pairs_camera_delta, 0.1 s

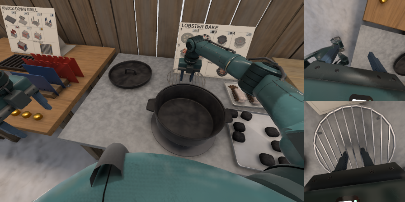R 195 -127 726, 2 60 80, 98 13 -13, 40. L -348 54 375, 1 65 76, 20 -74 64, 88. Base. Camera 525, 0 -66 -75

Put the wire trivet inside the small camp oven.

R: position x=+0 y=-34 z=-39 rotation rx=-0.1 ry=+0.0 rz=+0.0 grip=-9 | L: position x=+0 y=+0 z=+0 | base forward=+0 left=+0 turn_left=+0.0
